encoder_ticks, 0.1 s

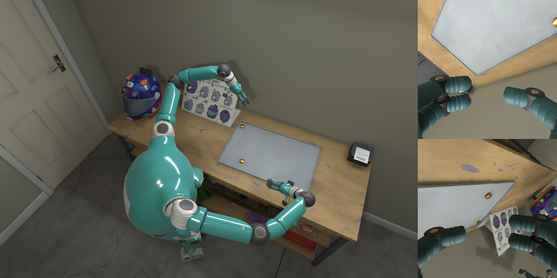R joints 84 53 -61 59 -41 85 38, 557 -132 958, -26 80 -55, -85 8 52, 45, tips 0 -32 130, 12 30 131, -12 30 130. L joints 107 91 -65 95 -69 73 123, 556 302 1161, 45 -34 -83, 7 94 -35, 34, tips 0 26 129, 12 -25 130, -12 -25 131. Torso joints 448. Base. Camera 84 -689 2211, 14 60 -79, 96 -29 -5
3000,2654,1353,2716,1582,3013,2482,45,0,-32,130,12,30,131,-12,30,130,3263,3084,1309,3133,1261,2881,3452,34,0,26,129,12,-25,130,-12,-25,131,448,0,0,2048

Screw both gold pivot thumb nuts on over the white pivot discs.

3016,2696,1404,2787,1558,3000,2520,45,0,-32,130,12,31,131,-12,30,130,3216,3105,1451,3162,1238,2926,3478,34,0,26,130,12,-25,131,-12,-25,131,425,0,0,2048
